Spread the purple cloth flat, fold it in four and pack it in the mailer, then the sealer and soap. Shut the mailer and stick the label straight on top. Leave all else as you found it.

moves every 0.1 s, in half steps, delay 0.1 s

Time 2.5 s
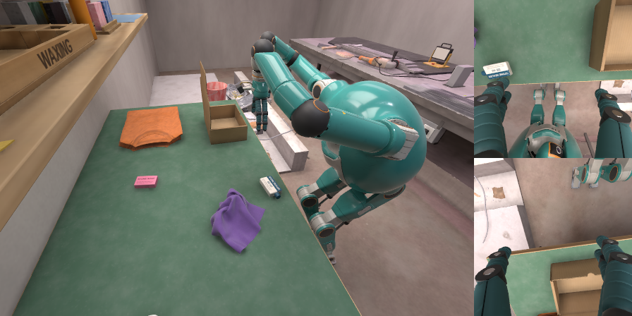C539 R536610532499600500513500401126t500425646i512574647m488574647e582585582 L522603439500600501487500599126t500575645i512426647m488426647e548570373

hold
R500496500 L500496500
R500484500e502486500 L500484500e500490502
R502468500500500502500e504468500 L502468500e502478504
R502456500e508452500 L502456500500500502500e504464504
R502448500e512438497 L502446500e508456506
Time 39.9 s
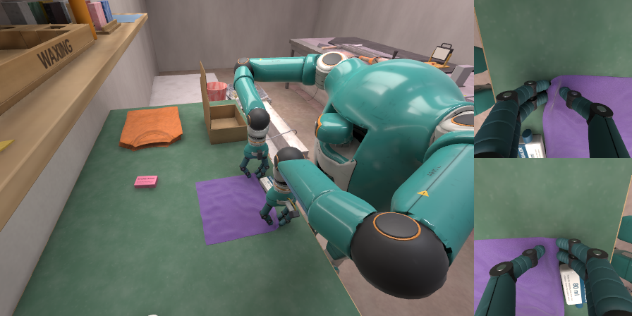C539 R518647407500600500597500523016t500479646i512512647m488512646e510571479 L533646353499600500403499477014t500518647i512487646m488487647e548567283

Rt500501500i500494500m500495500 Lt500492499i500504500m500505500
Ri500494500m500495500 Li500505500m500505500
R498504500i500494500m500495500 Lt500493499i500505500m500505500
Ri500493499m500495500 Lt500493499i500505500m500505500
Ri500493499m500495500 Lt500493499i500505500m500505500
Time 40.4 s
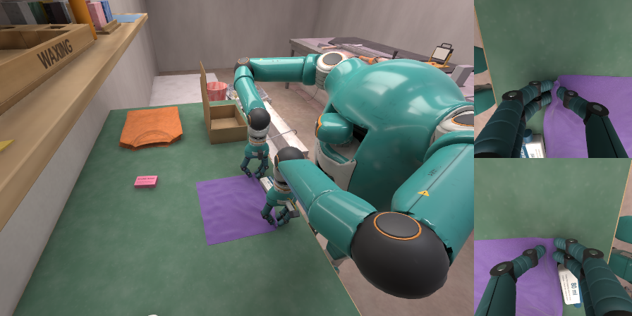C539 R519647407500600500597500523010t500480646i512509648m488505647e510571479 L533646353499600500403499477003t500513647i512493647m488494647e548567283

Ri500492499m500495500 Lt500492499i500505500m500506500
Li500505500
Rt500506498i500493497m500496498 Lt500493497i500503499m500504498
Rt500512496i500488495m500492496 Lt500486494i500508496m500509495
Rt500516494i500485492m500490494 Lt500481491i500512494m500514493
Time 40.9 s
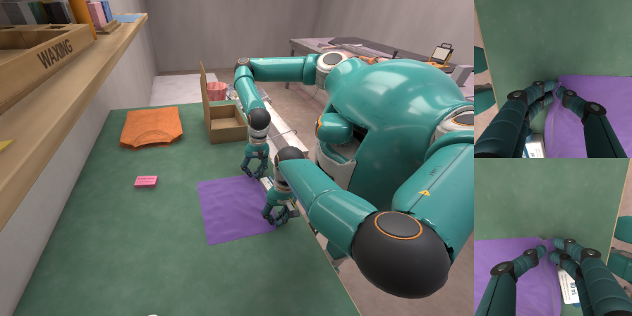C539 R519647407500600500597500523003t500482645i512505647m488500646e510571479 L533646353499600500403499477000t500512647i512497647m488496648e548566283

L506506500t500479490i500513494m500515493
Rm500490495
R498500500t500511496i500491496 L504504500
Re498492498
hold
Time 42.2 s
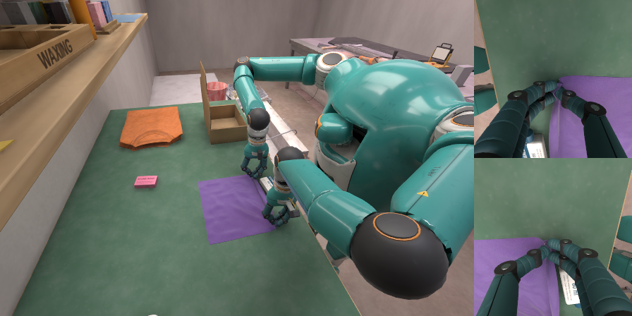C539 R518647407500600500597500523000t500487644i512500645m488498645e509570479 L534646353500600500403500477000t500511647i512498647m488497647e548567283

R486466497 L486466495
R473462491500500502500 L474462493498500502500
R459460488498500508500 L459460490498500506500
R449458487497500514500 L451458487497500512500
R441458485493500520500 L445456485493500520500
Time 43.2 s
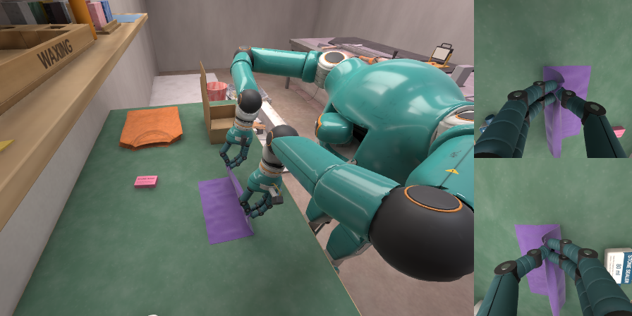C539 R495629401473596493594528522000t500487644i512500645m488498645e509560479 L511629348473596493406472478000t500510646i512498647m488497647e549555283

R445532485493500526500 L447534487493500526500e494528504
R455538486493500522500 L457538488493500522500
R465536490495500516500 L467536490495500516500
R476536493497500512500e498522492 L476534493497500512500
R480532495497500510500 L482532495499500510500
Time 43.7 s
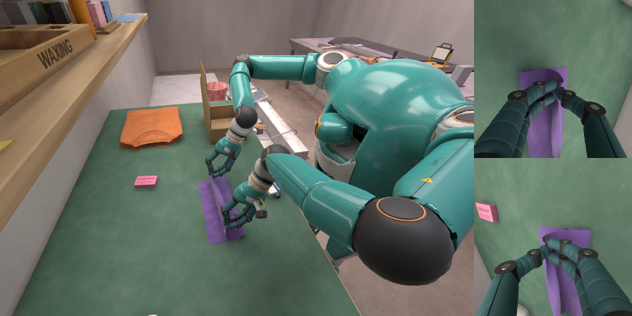C539 R480638398453588488585548520000t500487644i512500645m488498645e509568477 L498638344453588488415452480000t500510646i512498647m488497647e547562284

R486530495498500506500 L486530495498500506500
R492516496 L492516498500500504500
R498506500 L498506500
hold
hold
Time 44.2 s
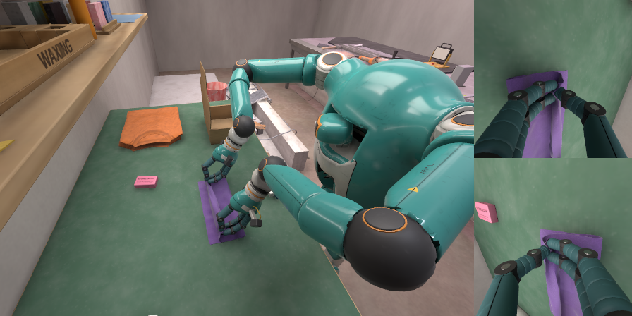C539 R477643397449585487583553519000t500487644i512500645m488498645e508572475 L494643344449585487417447480000t500510646i512498646m488497647e547567285

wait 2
Rt500509496i500494496m500493496 Lt500484492i500509495m500511494
Rt500502499i500504500m500505500 Lt500495496i500498498m500499497
Rt500494501i500517501m500518501 Lt500507499i500485500m500486499
Rt500490502i500520502m500522502 Lt500512500i500482501m500483500
Ri500518501m500520501 Lt500514500i500482501m500483500
Ri500509500m500510500 Lt500508500i500491500m500491500
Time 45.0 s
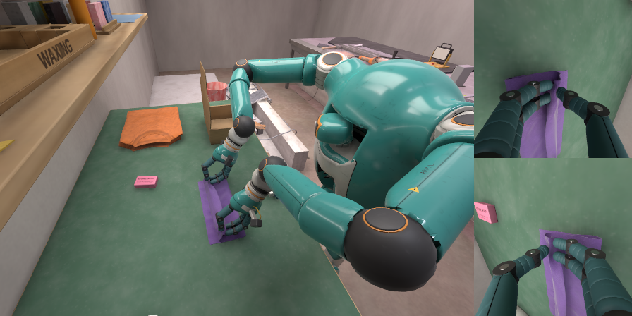C539 R477643397449585487583553519011t500483644i512512646m488511646e508572475 L494643344449585487417447480010t500515645i512488646m488488646e547567285

Ri500503500m500504500 Lt500503500i500497500
hold
R492496496 L492498498
R478490493 L478490493t500499500
R465490490 L465488490
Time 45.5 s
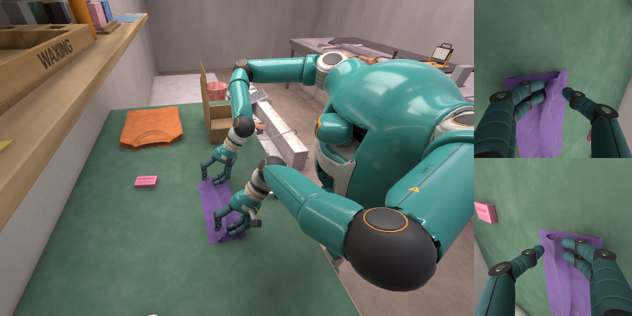C539 R476643397449585487583553519026t500478646i512521647m488521647e508572475 L494643343449585487417447480027t500523646i512479647m488479646e547567285

R459494488 L459494488e494488506
R467498490 L468500492
R484498495498500502500
L498500500
R500500502500500500500
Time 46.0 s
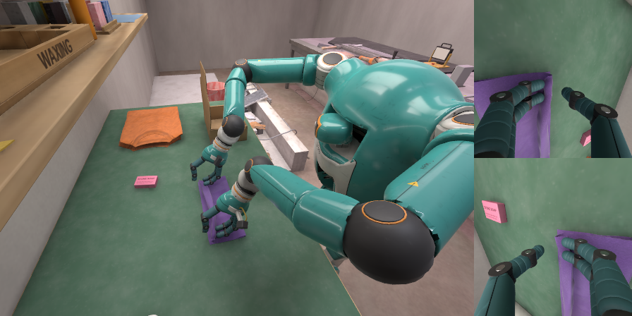C539 R468642395449585487583553519026t500478646i512521647m488521647e507571473 L486642341449585487417447480026t500522645i512479647m488479646e546565286

hold
hold
hold
R500480500t500495500i500505500m500505500 L500478500
R502462500502494500500 L502454498500500498500
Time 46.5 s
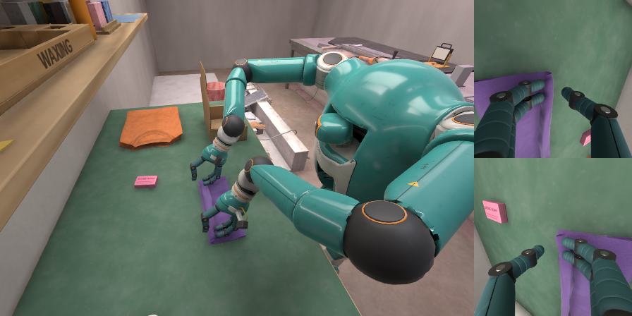C539 R468641395449585487583553519026t500478646i512521647m488521647e507571473 L486641341449585487417447480026t500522645i512479647m488479646e546565286

R506462502508478496500m500504500 L513444485502500494500
R508476506514460491500e503458514 L526448471503498488500
R510484507519446489500 L540448454505496480500
R512490507521438489500 L551448441509496473500
R512496507523432487500 L557448437510496471500e561450451
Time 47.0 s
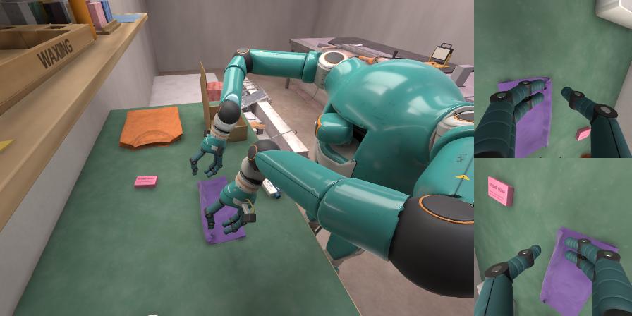C539 R470634396460590482574543551036t500473646i512526647m488526647e508562476 L493627334459591489412457478026t500522645i512479647m488479646e551555279

R512498507525428487500 L557448435508496471500
R514498507525428487500 L557446435508496471500
R514500507525428487500 L557450435508494471500
R514498505525428487500 L555448435508494471500
R514498505525428487500 L555450437508496471500
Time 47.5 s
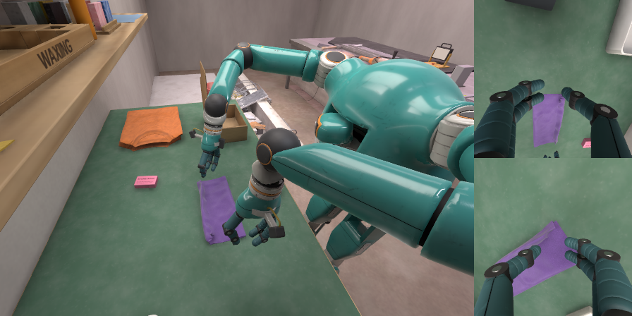C539 R475633398485598486528518594036t500473646i512526647m488526647e508557474 L508612316484599496406483471026t500522645i512479647m488479646e569544267

R514498505525428487500 L545458449507496476500
R514500505523434487500 L532470464505498482500
R508500504514460491500 L515486481
L504496494
R500500500500498500500
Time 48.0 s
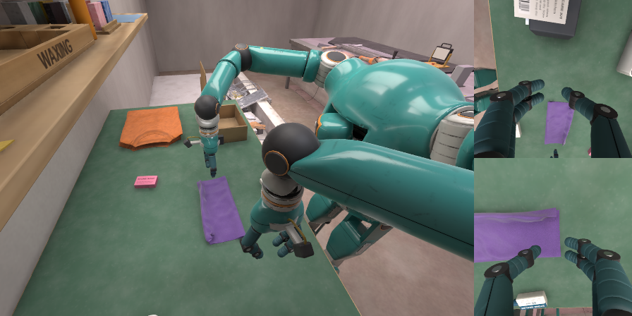C539 R479633399500600500478500597036t500473646i512526647m488526647e505556466 L518604306500600500405500469026t500522645i512479647m488479646e579540262

hold
R500504500
R498528498
R496550498
R496554498
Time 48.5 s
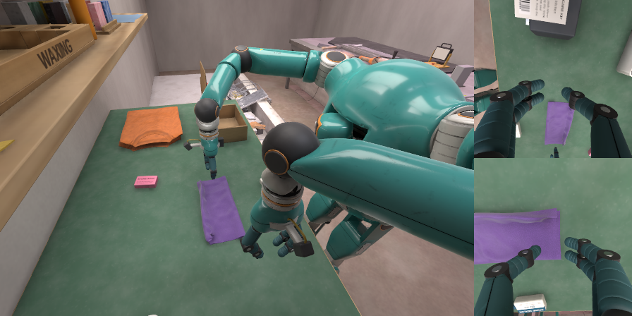C539 R478637399500600500477500597036t500473646i512526647m488526647e505558466 L518604306500600500405500469026t500522645i512479647m488479646e579540262

R498544498
R500532498
R500522500
R500512500
hold
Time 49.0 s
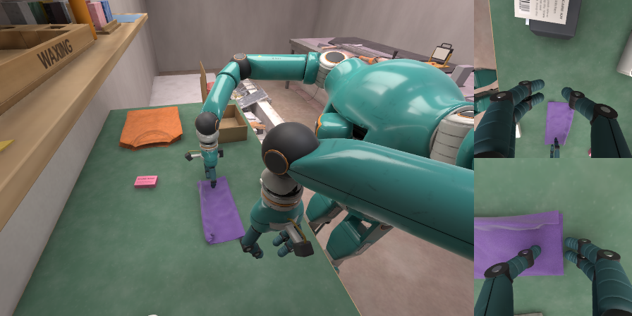C539 R478647399500600500477500597036t500473646i512526647m488526647e505564464 L518604306500600500405500469026t500522645i512479647m488479646e578540262

hold
hold
R500504500
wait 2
R502504498t500505500i500495500m500495500
R502504494
R502504492t500505500i500495500e497494488
R502504494t500505500i500495500m500494500e497494490
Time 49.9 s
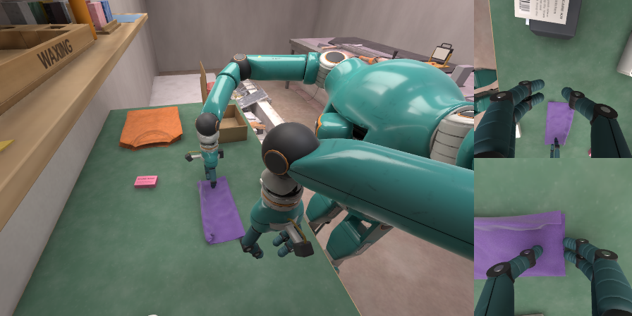C539 R478647398500600500477500597029t500477645i512522647m488524647e505564463 L518604306500600500405500469026t500522645i512479647m488479646e578540262

R502504494t500505500i500495500
R502504496t500504500i500495500m500494500
R502504494t500505500i500495500m500494499
R502504494t500505500i500495500m500493499
R502504494t500505500i500495500
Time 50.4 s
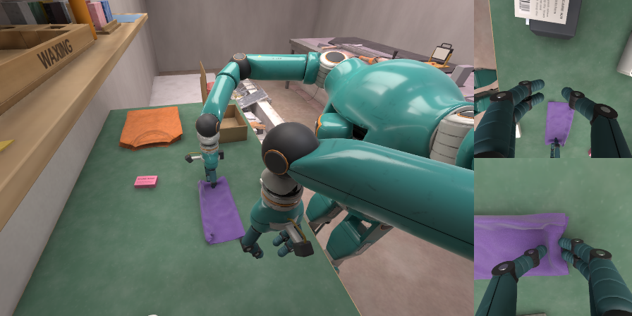C539 R478647396500600500477500597017t500483645i512515647m488519647e504563461 L518604306500600500405500469026t500522645i512479647m488479646e578540262

R502504496t500504500i500495500m500495500
R502504496t500504500i500495500m500495500
R500504496t500504500i500494499
R500502496t500504501i500494500m500495500
Rt500504501i500494500m500495500
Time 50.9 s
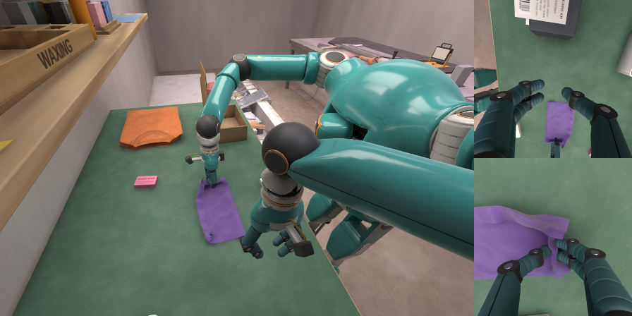C539 R479647394500600499477501597004t500489645i512510647m488512647e504564460 L518604306500600500405500469026t500522645i512479647m488479646e578540262

R500502500t500504500i500493499m500495500
Rt500501500i500497499m500494500
R500504500i500497498m500493499
Rm500493499
Rm500493499
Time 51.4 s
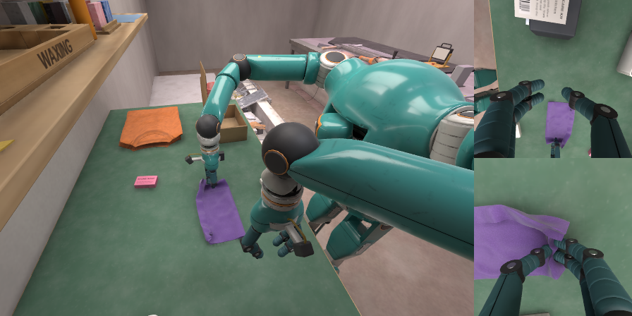C539 R479646394500600500477500597001t500490646i512510648m488506647e504563460 L518604306500600500405500469026t500522645i512479647m488479646e578540262

Rt500507497i500492497m500495498
Rt500513494i500488495m500491495
Rt500517491i500485493m500488493
R500502500t500516492
Ri500486494
hold
R500500500
R500490500
R502476496
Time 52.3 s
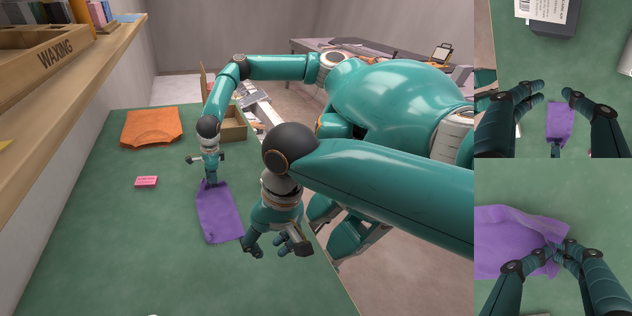C539 R479646394500600500477500597000t500492645i512507647m488505647e504563460 L518604306500600500405500469026t500522645i512479647m488479646e578540262

R503464484
R508458469
R512454455494500498500
R515454447486500495500
R517454439478500493500
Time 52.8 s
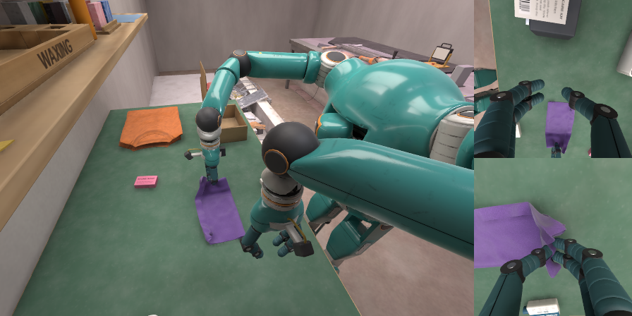C539 R480637388500600498477502597000t500492645i512507647m488505647e504559457 L518604306500600500405500469026t500522645i512479647m488479646e578540262

R518458433471500492500
R520474431469500492500
R518492433469500492500
R518512435469500492500
R519528437471500492500
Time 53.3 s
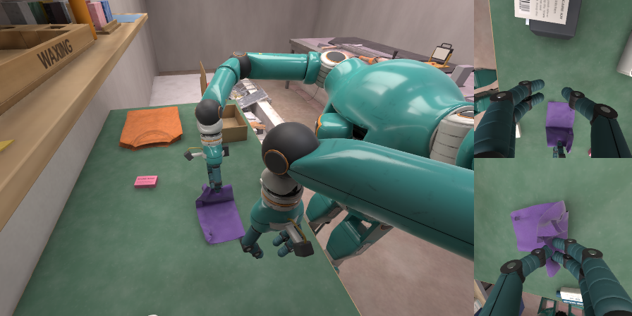C539 R485628369507596473478528594000t500492645i512507647m488505647e503561455 L518604306500600500405500469026t500522645i512479647m488479646e578540262

R517538443474500493500
R511536451478500495500
R508536466484500495500
R507536476488500497500
R505534482492500498500
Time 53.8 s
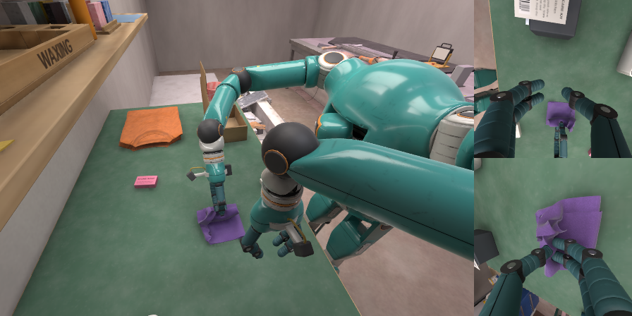C539 R489637354512587453480549585000t500492645i512507647m488505646e504574452 L518604306500600500405500469026t500522645i512479647m488479646e578540262

R505530484494500498500
R503518490
hold
hold
hold
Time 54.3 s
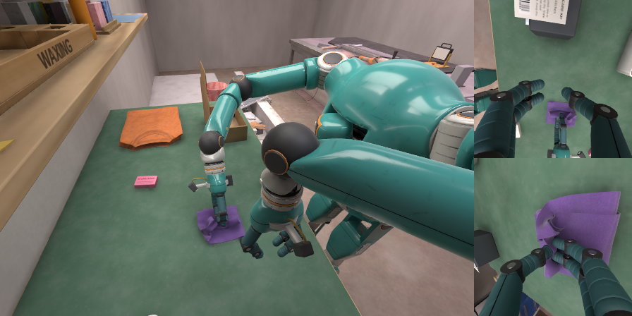C539 R490643351513585449481553583000t500492645i512507647m488505646e505579450 L518604306500600500405500469026t500522645i512479647m488479646e578540262

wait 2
Rt500513494i500489495m500491496
Rt500502497i500499497m500501498
Rt500490500i500510499m500512500
Rt500486500i500513499m500516500
Rt500485501i500514500m500515501
Rt500493501i500508501m500508501
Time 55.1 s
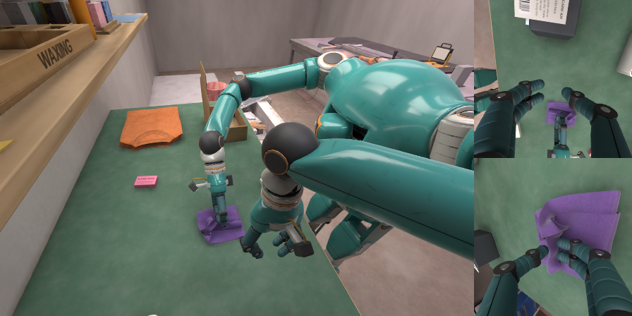C539 R490643351513585449481553583017t500482645i512516646m488516646e505579450 L518604306500600500405500469026t500522645i512479647m488479646e578540262

hold
hold
R502498494i500499500
R503492486i500499500
R507490474
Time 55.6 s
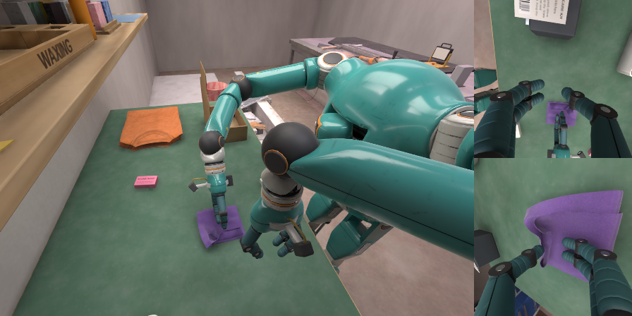C539 R490643350513585449481553583027t500478646i512522647m488521647e505579449 L518604306500600500405500469026t500522645i512479647m488479646e578540262

R508494466
R510498463
R510498465
R509500473
hold
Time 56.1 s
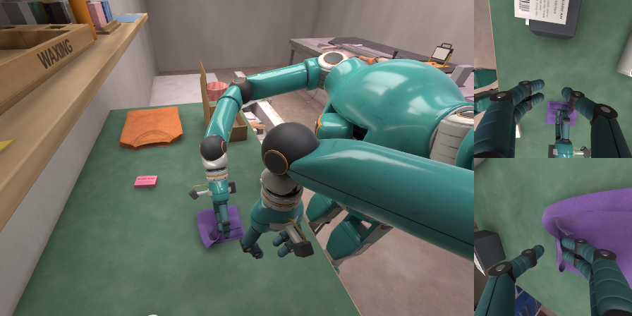C539 R492642341514585449481553583026t500478646i512521647m488521647e505579442 L518604306500600500405500469026t500522645i512479647m488479646e578540262

hold
hold
hold
R505500484t500495500i500505500m500505500
R508496468
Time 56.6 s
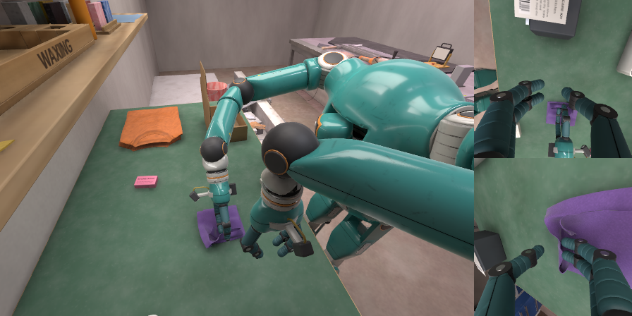C539 R493642340513585449481553583026t500478646i512521647m488521647e505579440 L518604306500600500405500469026t500522645i512479647m488479646e578540262

R509480473506500502500
R503464490512500505500
R498452508518500507500e495442480
R491450527524500507500e495434486
R483468551532500508500
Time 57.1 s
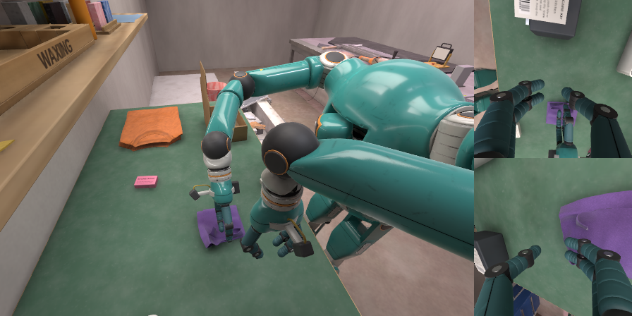C539 R493633337510590458479543588036t500473646i512526647m488526647e505571433 L518604306500600500405500469026t500522645i512479647m488479646e578540262

R480496573539500510500
R477510583541500510500
R475514584539500510500
R480512569532500508500
R487510551524500507500
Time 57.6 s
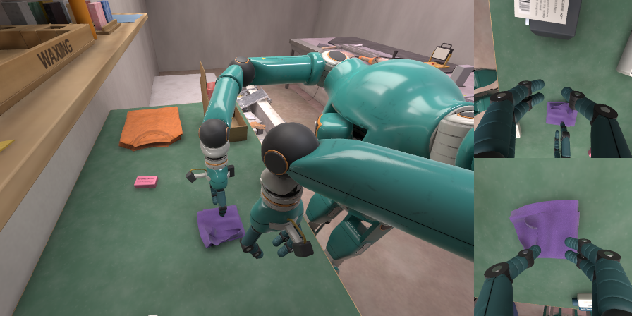C539 R488633358502600492478509597036t500473646i512526647m488526647e504560433 L518604306500600500405500469026t500522645i512479647m488479646e578540262

R491504527514500505500
hold
hold
hold
R498526500
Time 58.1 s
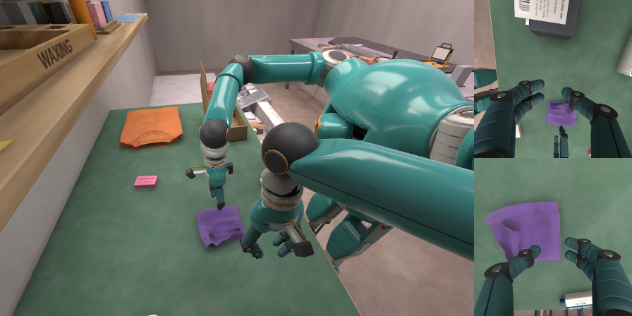C539 R486634363500600500478500597036t500473646i512526647m488526647e505558433 L518604306500600500405500469026t500522645i512479647m488479646e578540262

R496550498
R496554500
R496538498
R498528500
R500522500
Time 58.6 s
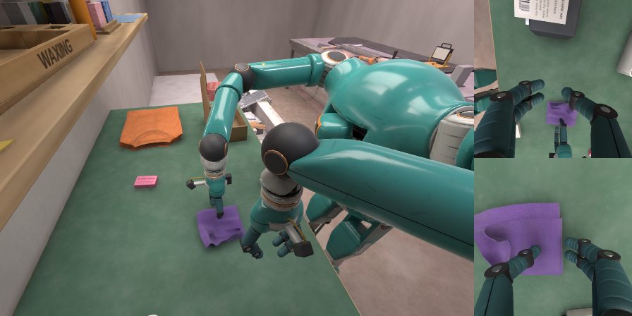C539 R485644363500600500477500597036t500473646i512526647m488526647e505564432 L517604306500600500405500469026t500522645i512479647m488479646e578540262

hold
hold
hold
R502502496t500504500i500496500m500495500
R502502494t500505500i500495500m500494500
R504502494t500505500i500495500m500494500
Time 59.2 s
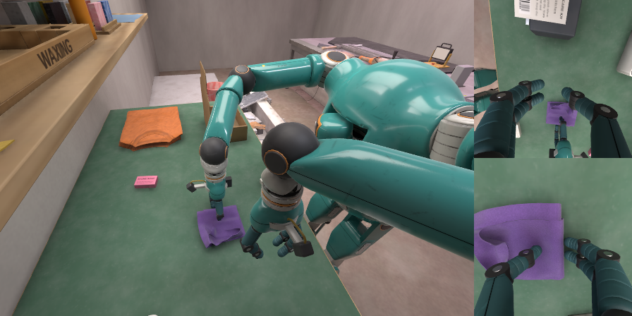C539 R485646363500600500477500597032t500475645i512524647m488524647e505566431 L518604306500600500405500469026t500522645i512479647m488479646e578540262

R502502494t500505500i500495500m500494500
R502502494t500505500i500495500m500494499
R502502494t500504500i500495500m500494499
R502502496t500504500i500495500m500494500
R502502496t500504500i500495500m500495500
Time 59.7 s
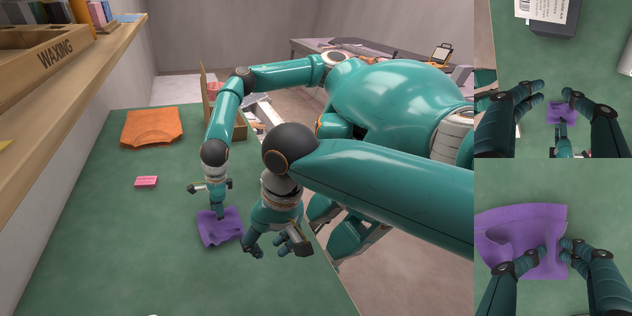C539 R486646361500600500477500597017t500482645i512517647m488516646e506566429 L518604306500600500405500469026t500522645i512479647m488479646e578540262

R502502494t500504500i500495500m500495500
R502502494t500504501i500495500m500494500
R502502494t500504501i500494500m500494500
R502502494t500505500i500494499m500493499
R502504494t500506500i500493499m500492499
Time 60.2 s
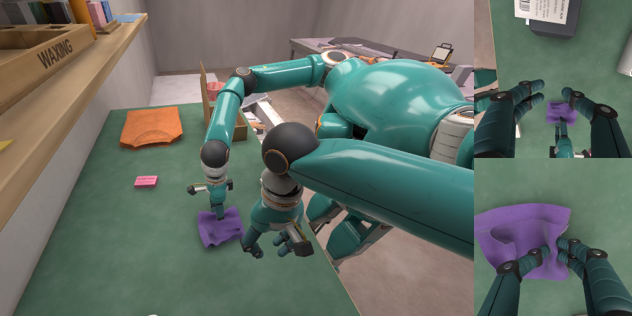C539 R486646360500600500477500597008t500487646i512512648m488512648e506566428 L518604306500600500405500469026t500522645i512479647m488479646e578540262

R502502496t500506500i500492499m500492499
R502502496t500502499i500497499m500496498
Rt500508496i500492497m500491496
Rt500515493i500487494m500486494
Rt500518491i500484493m500484493
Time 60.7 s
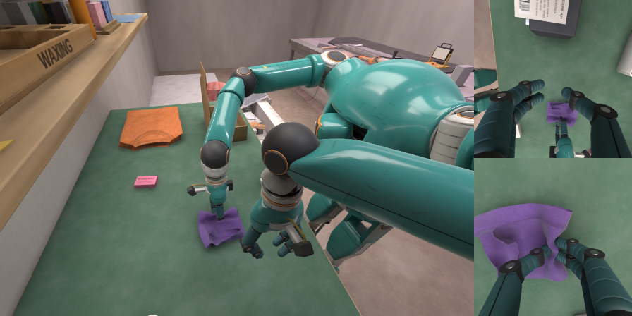C539 R486646359500600500477499597002t500490646i512510648m488509647e506566427 L518604306500600500405500469026t500522645i512479647m488479646e578540262

Rt500517492
hold
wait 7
R500498498
R500482498
R500464500
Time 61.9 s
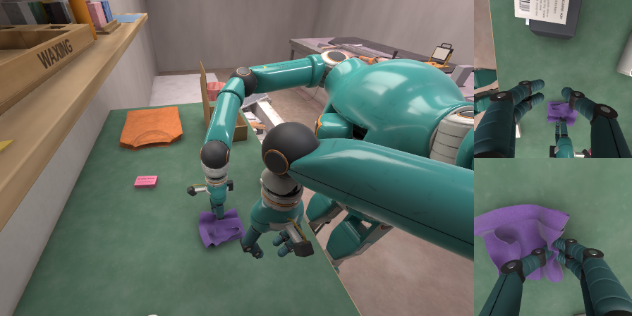C539 R486646359500600500477499597000t500492645i512507647m488508647e506566427 L518604306500600500405500469026t500522645i512479647m488479646e578540262

R500454502
R504452506
R513444517
R520434529
R524426537
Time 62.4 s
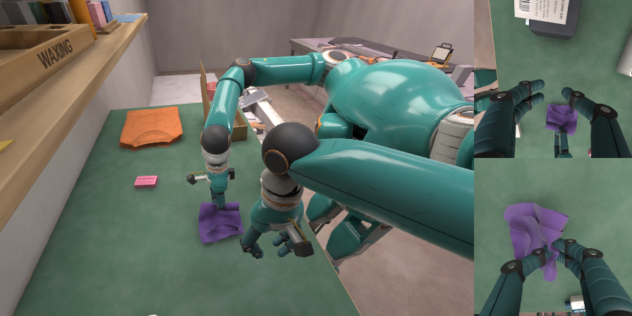C539 R488633361499600500477500597000t500492645i512507647m488508647e505559431 L518604306500600500405500469026t500522645i512479647m488479646e578540262

R528422541
R530420542
R528422541
R524434535
R517450525e507466526
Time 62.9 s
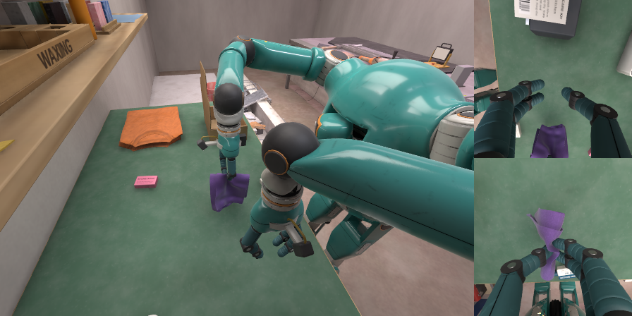C539 R495612371499600500477500597000t500492645i512507647m488508647e505545445 L518604306500600500405500469026t500522645i512479647m488479646e579540262

R509474514e505478512
R504492504
hold
hold
hold
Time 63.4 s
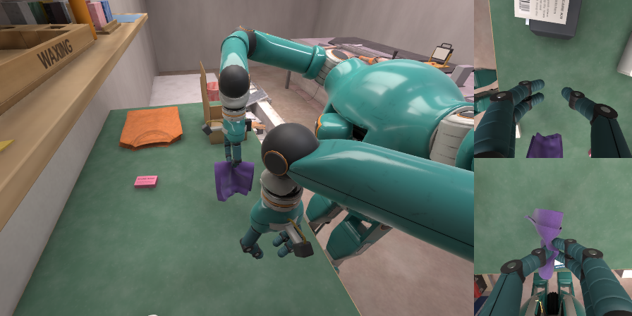C539 R498605375500600500477500597000t500492645i512507647m488508647e506540448 L517604306500600500405500469026t500522645i512479647m488479646e578540262

hold
hold
hold
hold
hold
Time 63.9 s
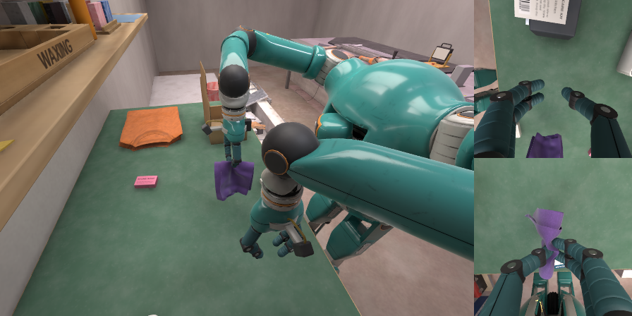C539 R498605375500600500477500597000t500492645i512507647m488508647e506540448 L518604306500600500405500469026t500522645i512479647m488479646e578540262

hold
hold
hold
hold
hold
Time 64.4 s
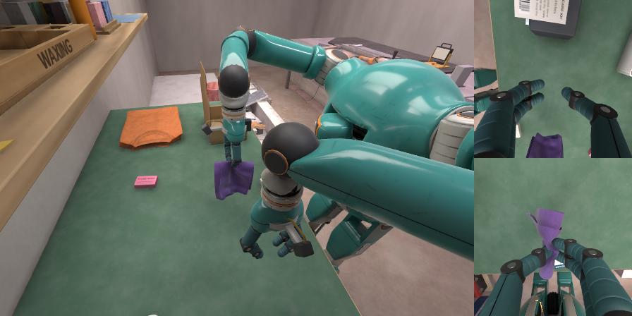C539 R498605375500600500477500597000t500492645i512507647m488508647e506540448 L518604306500600500405500469026t500522645i512479647m488479646e578540262

hold
hold
hold
hold
hold
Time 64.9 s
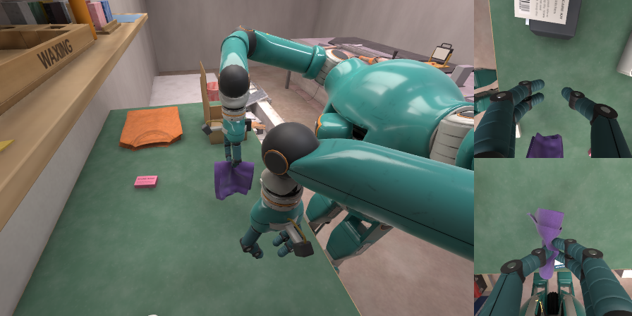C539 R498605375500600500477500597000t500492645i512507647m488508647e506540448 L518604306500600500405500469026t500522645i512479647m488479646e578540262

hold
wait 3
R498500504
R498500528
R499500554500500502500
R498500578498500504500
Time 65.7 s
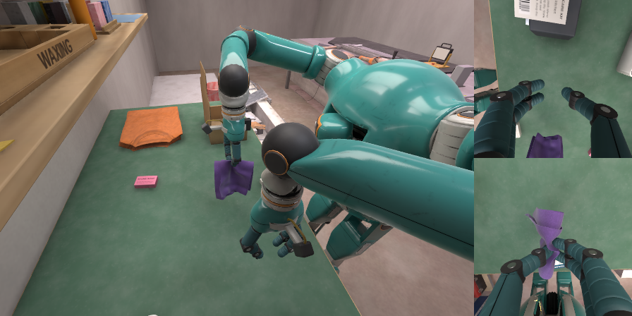C539 R498605377500600500477500597000t500492645i512507647m488508647e506540451 L518604306500600500405500469026t500522645i512479647m488479646e578540262

R497500590498500506500
R495500596498500506500
R495500596498498504500
R497498594498498504500e537492592
R497500596500500506500e543490590
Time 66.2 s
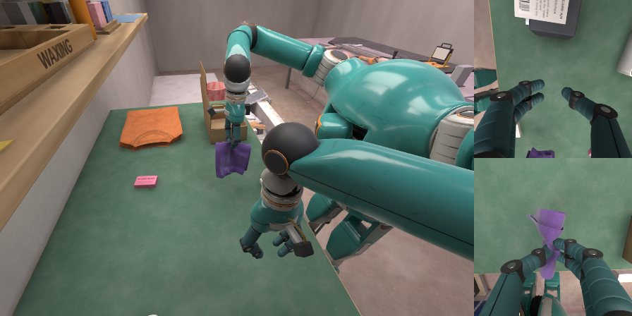C539 R497605401494600498477501597000t500492645i512507647m488508647e511540475 L518604306500600500405500469026t500522645i512479647m488479646e578540262

R497500596500500506500e549494587
R497502594500500504500
R495496594498500506500 L500496500500498500500
R495500596498500504500
R495500596500500504500
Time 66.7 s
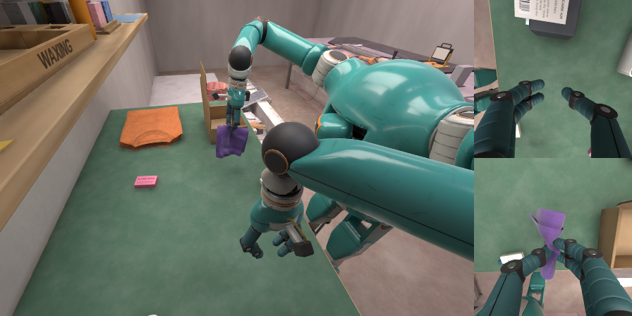C539 R497605428489599497477500597000t500492645i512507647m488508647e526538500 L518604306500600500405500469026t500522645i512479647m488479646e578540262

R495502594500500506500
R491504591
R485508587500500502500
R481514583
R480518581
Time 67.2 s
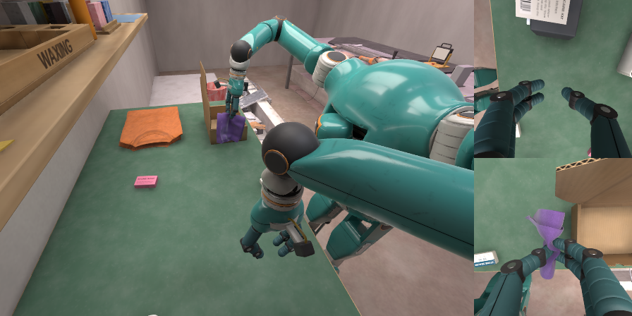C539 R495606454485599497476500597000t500492645i512507647m488508647e546539516 L518604306500600500405500469026t500522645i512479647m488479646e578540262

R480524575502500502500
R482532567506500502500
R483540563508500502500
R481544561508502504500
R485546557508502504500
